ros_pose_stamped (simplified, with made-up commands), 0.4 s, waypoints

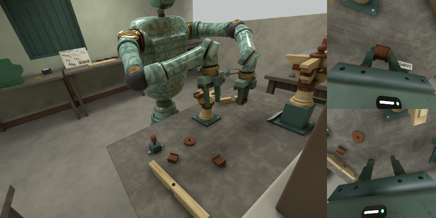R 496 -147 196, 16 -4 -99, 20 98 -1, 50. L 545 53 129, 0 0 -100, 11 99 0, 37. Base. Camera 788 -666 510, -67 55 -50, 68 72 -11
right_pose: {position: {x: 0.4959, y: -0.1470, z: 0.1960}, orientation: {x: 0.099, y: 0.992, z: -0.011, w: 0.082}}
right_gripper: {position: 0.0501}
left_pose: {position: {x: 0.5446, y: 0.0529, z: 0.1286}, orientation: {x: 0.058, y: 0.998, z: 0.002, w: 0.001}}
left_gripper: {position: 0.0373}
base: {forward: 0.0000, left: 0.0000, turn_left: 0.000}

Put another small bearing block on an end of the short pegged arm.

right_pose: {position: {x: 0.5575, y: -0.2047, z: 0.1427}, orientation: {x: 0.107, y: 0.984, z: -0.018, w: 0.140}}
right_gripper: {position: 0.0541}
left_pose: {position: {x: 0.4871, y: 0.0051, z: 0.1858}, orientation: {x: 0.072, y: 0.997, z: 0.000, w: -0.002}}
left_gripper: {position: 0.0003}
